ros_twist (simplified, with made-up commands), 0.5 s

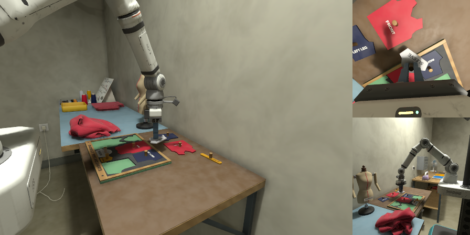R 553 249 77, 1 0 -100, -43 -90 0, 12. Base. Camera 228 -401 336, 53 81 -24, 84 -55 2

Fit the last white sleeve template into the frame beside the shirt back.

twist: {linear: {x: -0.088, y: 0.255, z: -0.014}, angular: {x: 0.00, y: 0.00, z: 1.69}}
gripper: {position: 0.000}
cmd_vel: {linear: {x: 0.000, y: 0.000}, angular: {z: 0.000}}
